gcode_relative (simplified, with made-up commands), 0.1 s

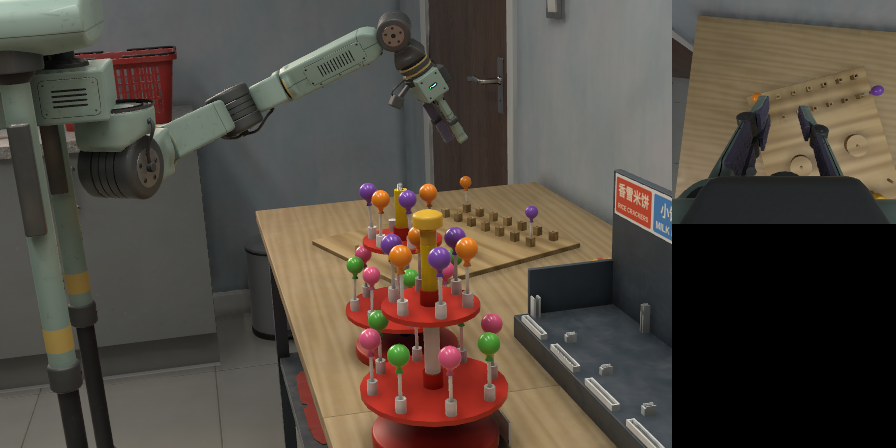R 882 215 202, 50 4 -87, 8 -100 0, 37. Base. Camera 358 -1520 544, 14 95 -28, 98 -17 -6

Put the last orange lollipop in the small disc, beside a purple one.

G91 G1 X8.6 Y16.3 Z-12.3 A-0.2 B-0.1 C1.4 S37.2
